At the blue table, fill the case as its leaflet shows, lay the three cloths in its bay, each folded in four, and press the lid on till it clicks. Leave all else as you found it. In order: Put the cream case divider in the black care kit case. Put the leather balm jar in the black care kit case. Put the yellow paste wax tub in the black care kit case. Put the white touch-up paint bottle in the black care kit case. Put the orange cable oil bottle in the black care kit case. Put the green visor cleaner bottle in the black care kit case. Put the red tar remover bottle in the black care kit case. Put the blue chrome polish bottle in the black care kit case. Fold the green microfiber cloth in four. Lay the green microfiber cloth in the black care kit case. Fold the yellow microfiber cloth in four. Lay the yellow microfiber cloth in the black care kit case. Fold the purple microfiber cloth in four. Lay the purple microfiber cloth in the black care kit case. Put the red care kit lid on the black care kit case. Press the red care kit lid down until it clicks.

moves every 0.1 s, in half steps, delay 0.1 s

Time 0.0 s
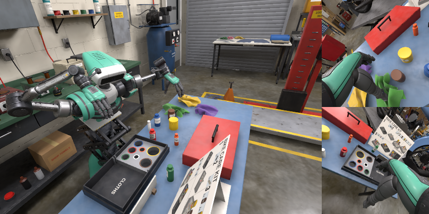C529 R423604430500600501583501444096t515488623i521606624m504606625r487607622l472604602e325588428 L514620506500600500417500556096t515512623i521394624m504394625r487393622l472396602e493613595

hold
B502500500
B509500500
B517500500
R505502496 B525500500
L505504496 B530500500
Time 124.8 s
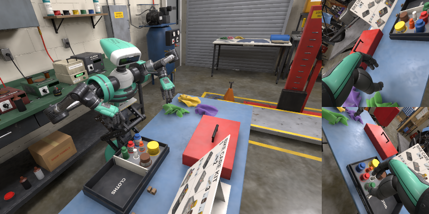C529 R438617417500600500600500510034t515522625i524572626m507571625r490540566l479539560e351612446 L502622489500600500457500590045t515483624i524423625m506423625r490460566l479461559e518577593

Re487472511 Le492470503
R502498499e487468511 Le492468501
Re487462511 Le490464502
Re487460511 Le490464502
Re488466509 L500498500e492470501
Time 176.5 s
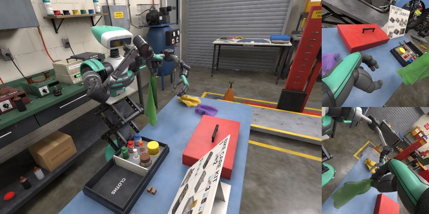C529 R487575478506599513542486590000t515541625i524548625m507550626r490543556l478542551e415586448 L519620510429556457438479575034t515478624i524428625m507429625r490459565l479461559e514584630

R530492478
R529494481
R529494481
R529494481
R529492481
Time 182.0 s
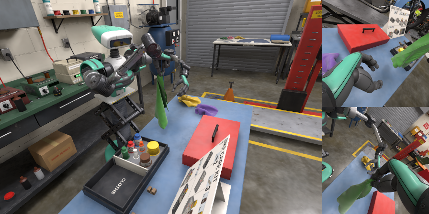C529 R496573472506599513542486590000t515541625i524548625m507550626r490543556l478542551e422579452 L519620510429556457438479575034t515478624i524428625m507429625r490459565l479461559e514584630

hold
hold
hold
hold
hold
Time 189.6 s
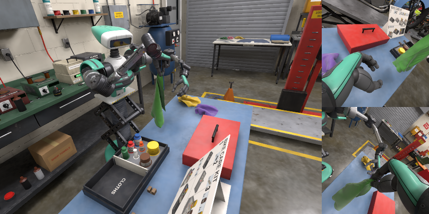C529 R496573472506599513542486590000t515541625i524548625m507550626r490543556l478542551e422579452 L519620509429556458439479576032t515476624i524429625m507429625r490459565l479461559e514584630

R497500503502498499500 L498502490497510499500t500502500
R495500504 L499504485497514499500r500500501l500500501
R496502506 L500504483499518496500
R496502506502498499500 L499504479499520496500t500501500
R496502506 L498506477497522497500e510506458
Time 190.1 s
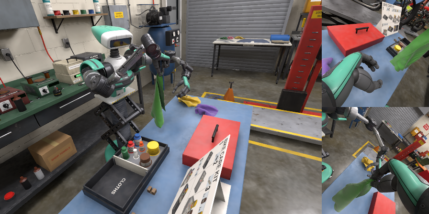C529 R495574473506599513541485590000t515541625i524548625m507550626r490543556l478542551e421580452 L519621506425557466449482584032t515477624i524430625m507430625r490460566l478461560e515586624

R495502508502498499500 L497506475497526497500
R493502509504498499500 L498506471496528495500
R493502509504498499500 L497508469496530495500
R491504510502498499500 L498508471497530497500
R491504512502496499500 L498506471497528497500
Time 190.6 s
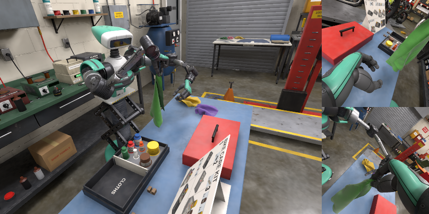C529 R494575475507598516539483590000t515541625i524548625m507550626r490543556l478542551e420582451 L519623499421559485471486595032t515477624i524430625m507430625r490460566l478461560e518589609

R492504514504496499500 L498506471496528495500
R490504514504496499500 L498508471496530495500
R490504512504498499500 L498508471498530494500
R491504512504498499500 L495508470498528494500
R491502510504498499500 L493506469496528495500
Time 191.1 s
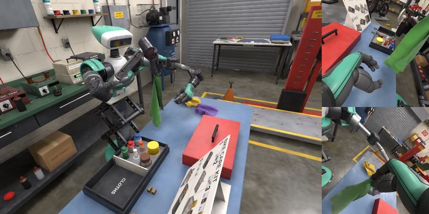C529 R492576479507598519536480591000t515541625i524548625m507550626r490543556l478542551e419585450 L518625492421562505498489599032t515477624i524430625m507430625r490460566l478461560e516592589

R491502510504496499500 L486508467496528495500
R493502509 L479508465497524497500
R495502508502498499500 L469510467499514498500
R495502508502498499500 L462510467
R495502508 L461510470e495500491
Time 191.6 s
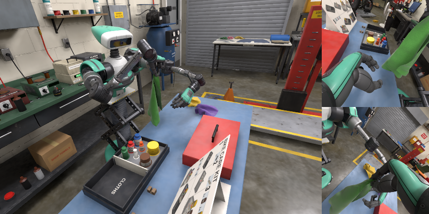C529 R490577481508597522534477591000t515541625i524548625m507550626r490543556l478542551e418587449 L513628484425564519517491598032t515477624i524430625m507430625r490460566l478461560e508592567

R496500508502498499500 L460508472e496500495
R498500505 L466508476e497502497
R497500503 L473506480
R497502503 L482504485
L486502492
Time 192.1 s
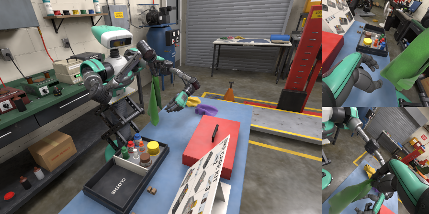C529 R489577483508597523533476591000t515541625i524548625m507550626r490543556l478542551e417589449 L504630477425564518517491598032t515477624i524430625m507430625r490460566l478461560e506593565

L492502496
hold
hold
hold
hold
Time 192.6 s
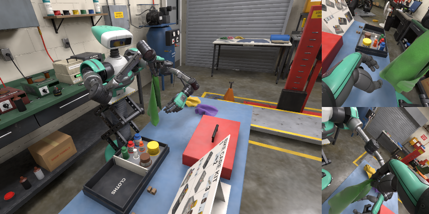C529 R489577483508597523533476591000t515541625i524548625m507550626r490543556l478542551e417589449 L502631476425564518517491598032t515477624i524430625m507430625r490460566l478461560e506593565

hold
hold
hold
hold
hold
hold
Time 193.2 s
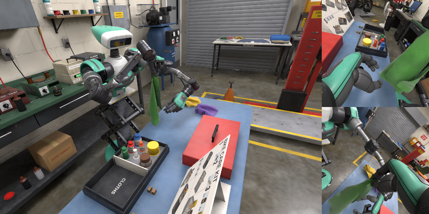C529 R489577483508597523533476591000t515541625i524548625m507550626r490543556l478542551e417589449 L502631476425564518517491598032t515477624i524430625m507430625r490460566l478461560e506593565

hold
hold
hold
hold
hold
hold
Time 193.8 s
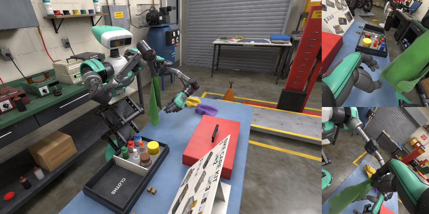C529 R489577483508597523533476591000t515541625i524548625m507550626r490543556l478542551e417589449 L502631476425564518517491598032t515477624i524430625m507430625r490460566l478461560e506593565

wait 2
L496500501
L491500505
L484502510
L481502511
L475504513
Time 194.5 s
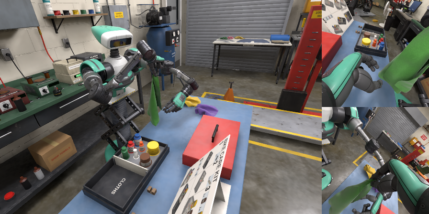C529 R489577483508597523533476591000t515541625i524548625m507550626r490543556l478542551e417589449 L501631477425564518517491598032t515477624i524430625m507430625r490460566l478461560e507594567

L471504515
L473504514
L477502513
L483502511
L488502507
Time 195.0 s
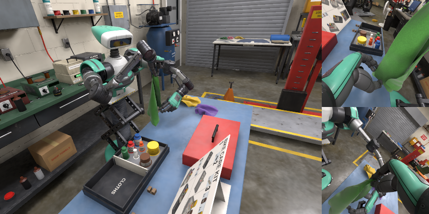C529 R489577483508597523533476591000t515541625i524548625m507550626r490543556l478542551e417589449 L494632481425564518517491598032t515477624i524430625m507430625r490460566l478461560e511595575

hold
hold
hold
hold
hold
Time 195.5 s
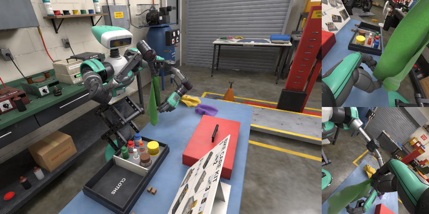C529 R489577483508597523533476591000t515541625i524548625m507550626r490543556l478542551e417589449 L493632482425564518516491598032t515477624i524430625m507430625r490460566l478461560e512595577

hold
hold
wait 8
Lt500499500m500501500
Lt500495500i500504500m500505500
hold
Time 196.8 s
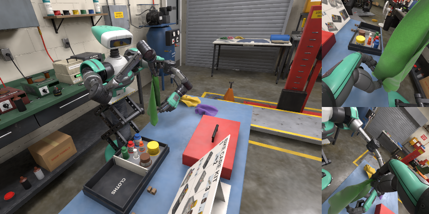C529 R489577483508597523533476591000t515541625i524548625m507550626r490543556l478542551e417589449 L492632482425564518517491598032t515477624i524430625m507430625r490460566l478461560e512595577

Lt500495500i500504500m500505500
Lt500496500i500505500m500505500
Lt500496500m500505500
Lt500496500i500505500m500505500
Lt500496500i500505500m500505500
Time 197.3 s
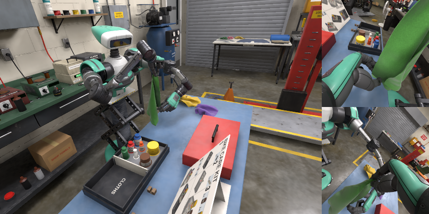C529 R489577483508597523533476591000t515541625i524548625m507550626r490543556l478542551e417589449 L493632482425564518517491598018t515470624i524436625m507438625r490460566l478461560e512595577

Lt500496500i500505500m500505500
Lt500496500i500505500m500505500
Lt500496500i500505500m500505500
Lt500496500i500505500m500505500
Lt500496500i500505500m500505500
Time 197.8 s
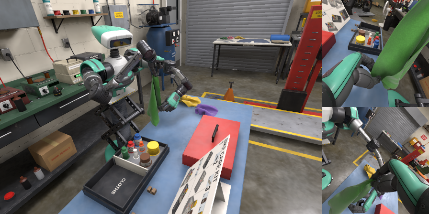C529 R489577483508597523533476591000t515541625i524548625m507550626r490543556l478542551e417589449 L493632482425564518517491598005t515464624i524443625m507445625r490460566l478461560e512595577

Lt500496500i500505500m500505500
Lt500495500i500506500m500505500
Lt500494500i500506499
Lt500492499
Lt500488496i498505498m499507496r500500499l501500499
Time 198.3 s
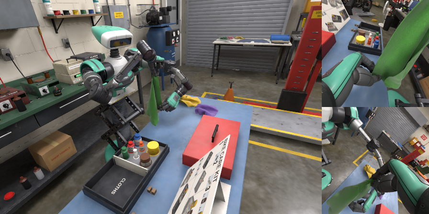C529 R489577483508597523533476591000t515541625i524548625m507550626r490543556l478542551e417589449 L493632482425564518517491598000t515462626i525450626m507450627r490460566l478461560e512595577

Lt502477491i496510496m498513493r500500497l501500497
Lt503467485i494515493m497517490
Lt503467485i494516493m497517490r500500497
Lm499515491r500500497l500500498
Li493515493l501500498
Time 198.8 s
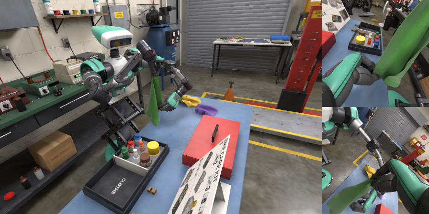C529 R489577483508597523533476591000t515541625i524548625m507550626r490543556l478542551e417589449 L493632482425564518517491598000t516460625i526451625m506452626r490460563l479461557e512595577

Lr500500497l501499498
Li493513494r500500497l500499498
Ll500500498
Lr500499497l500500498
Ll500499498
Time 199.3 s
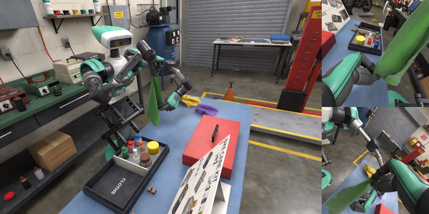C529 R489577483508597523533476591000t515541625i524548625m507550626r490543556l478542551e417589449 L493632482425564518517491598000t516460625i526453625m506452626r490460559l479460554e512595577

Ll500499498
Lr499499499
Lr499499499l500499499
hold
Lr500499499
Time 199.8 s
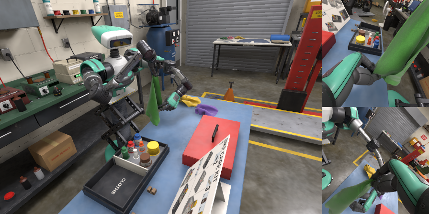C529 R489577483508597523533476591000t515541625i524548625m507550626r490543556l478542551e417589449 L493632482425564518517491598000t516460625i526453625m506452626r490458557l478459551e512595577

Lr500499499
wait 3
L504500505499498498500
R501500497 L507500508501494496500
R502500495 L513498512502490493500e513484523
R502502493 L517496517504488492500
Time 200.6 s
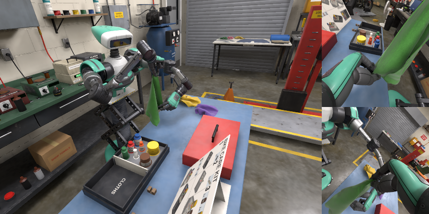C529 R489577483508597523533476591000t515541625i524548625m507550626r490543556l478542551e417589449 L493633482426565517514491599000t516460625i526453625m506452626r490457556l478458551e512595578

R502502489 L523496521505484490500
R503504486498500501500 L527496526503482486500
R504502488 L529490528505480485500
R504502488 L529488528505480485500
R503504486 L531488527505480483500
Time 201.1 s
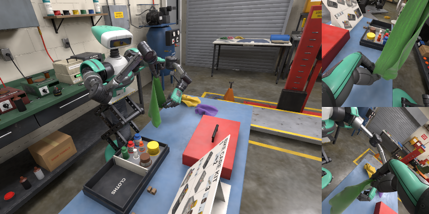C529 R490578480508597522533477591000t515541625i524548625m507550626r490543556l478542551e417588449 L500632488431572509498487599000t516460625i526453625m506452626r490457556l478458551e516590590

R505504485498500501500 L529486528505478483500
R505504485 L529482526505478485500e504460541
R503502486 L528480524505478485500
R503502484498498501500 L526478525507478485500
R503502484 L523476523506480483500
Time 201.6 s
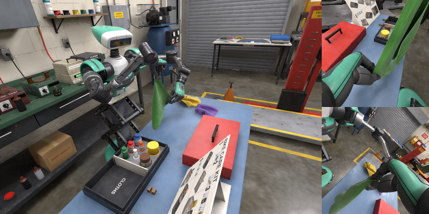C529 R491580476507597521533477592000t515541625i524548625m507550626r490543556l478542551e418588449 L508628494442581499476484596000t516460625i526453625m506452626r490457556l478458551e518580601

R505502485 L525476521505480483500
R505502485 L524474519505478485500
R503502486498500501500 L522470520505478485500
R503502486 L522468520507480485500
R503502486498500501500 L521468516506480483500
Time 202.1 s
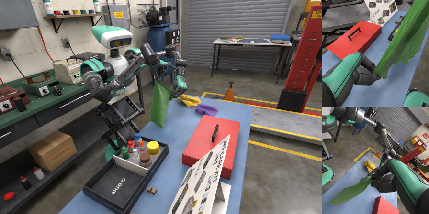C529 R493581472507598520533479592000t515541625i524549625m507550626r490543556l478542551e419587450 L515621500455589493455484588000t516460625i526453625m506452626r490457556l478458551e517571609

R503504486 L518468515505478483500
R505504483498500501500 L517464513505478485500e489462510
R505502483 L517462513507478485500e488460507
R503502486498500501500 L514462510506480483500e487462500
R503504486 L514462508505480483500
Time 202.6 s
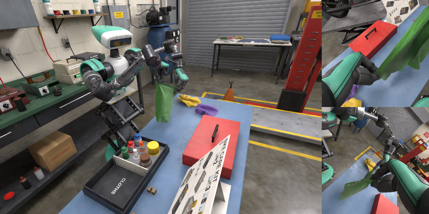C529 R494582467507598519533480592000t515541625i524549625m507550626r490543556l478542551e420585451 L521611503470595490437488577000t516459625i526453625m506452626r490457556l478458551e514562612

R503502484 L512458504505480485500
R503502484498500501500 L510458505505478485500
R503502484 L510458503505478485500
R503502484498500501500 L508458499505478483500
R505504483 L508456497506478483500
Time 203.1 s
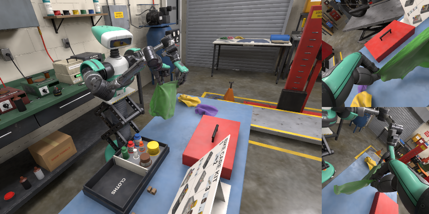C529 R495583464506598518533481592000t515541625i524549625m507550626r490543556l478542551e421584451 L525601504486598490422495562000t516459625i526453625m506453626r490457556l478458551e511553611

R505504483498500501500 L505456496507480485500e480460473
R503502486 L504456494505480485500
R503502486 L504458492503480486500
R502502489498500501500 L502464493504482488500
R502502489 L500470494505486490500
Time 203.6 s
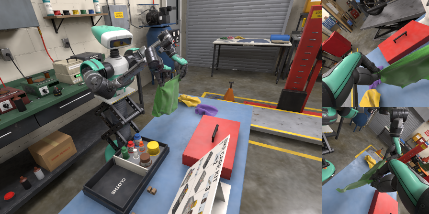C529 R497584460506598518533482593000t515541625i524549625m507550626r490543556l478542551e423582452 L527589503501600494411504546000t516459625i526453625m506453626r490457556l478458551e506544603

R501502491 L500480494504490492500
R500502494498500501500 L501486496501494496500
hold
L501496502500500500500
hold
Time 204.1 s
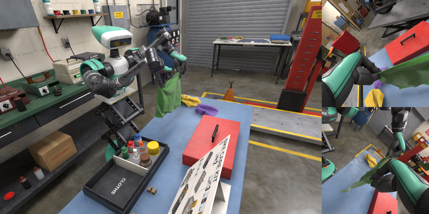C529 R497585458506598517533482593000t515541625i524549625m507550626r490543556l478542551e423581453 L527584501508600496408509538000t516459625i526453625m506453626r490457556l478458551e503541599

hold
L501502502500500500500
hold
hold
hold
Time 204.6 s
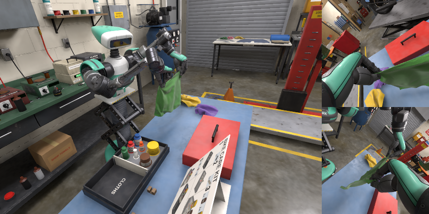C529 R497585458506598516533483593000t515541625i524549625m507550626r490543556l478542551e423581453 L527584501508600496408509538000t516459625i526453625m506453626r490457556l478458551e503540599

L498500501
hold
hold
L501500502
hold
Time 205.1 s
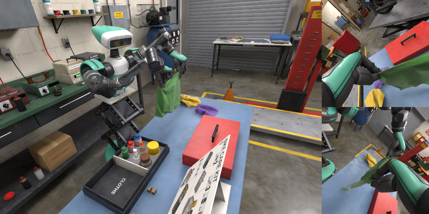C529 R497585458506598516533483593000t515541625i524549625m507550626r490543556l478542551e423581453 L527584501509600497408509538000t516459625i526453625m506453626r490457556l478458551e503540599

hold
hold
hold
R499502498497500499500 L503504501
R501506497496498495500 L504508499
R503510497493498492500 L506512498
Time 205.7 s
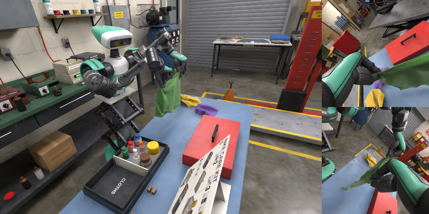C529 R497585458507599515533483593000t515541625i524549625m507550626r490543556l478542551e423581453 L527585501509600497408509538000t516459625i526453625m506453626r490457556l478458551e503541599

R504514494491498488500 L508514497
R506518493488496485500e479512489 L511518494
R506522493487496483500 L512522493
R508524493485496482500 L512526493
R507528491484494480500 L512528493
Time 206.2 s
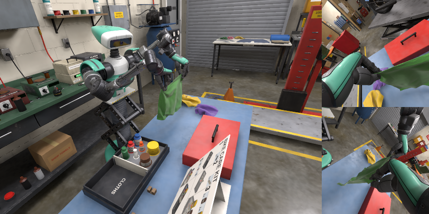C529 R500589456519598507528488595000t515541625i524549625m507550626r490543556l478542551e420584450 L530589500508600497408509538000t516459625i526453625m506453626r490457556l478458551e504542597

R507526491484494480500 L514526493e504506492
R509528490484496480500 L514526491
R509526490484496480500 L512526491
R508528493484494480500 L512526493
R508526493484494480500 L514524493
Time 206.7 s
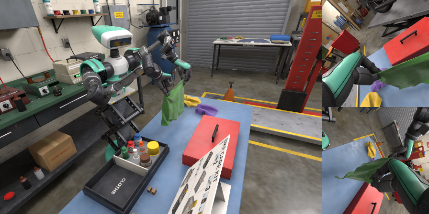C529 R503596454536593494523498597000t515541625i524549625m507550626r490543556l478542551e415590448 L533596497508600497408509538000t516459625i526453625m506453626r490457556l478458551e506544595

R508524493485496482500 L514524493
R507522491487496483500 L511522494
R506518493491498486500 L507518495
R502512495492498490500 L506514498
R501510496493498494500 L506508498
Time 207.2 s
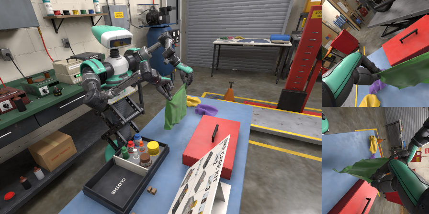C529 R506602452549586486519505598000t515541625i524549625m507549626r490543556l478542551e410596446 L536601495508600497408509538000t516459625i526453625m506453626r490457556l478458551e507547592

hold
L501502502
hold
hold
hold
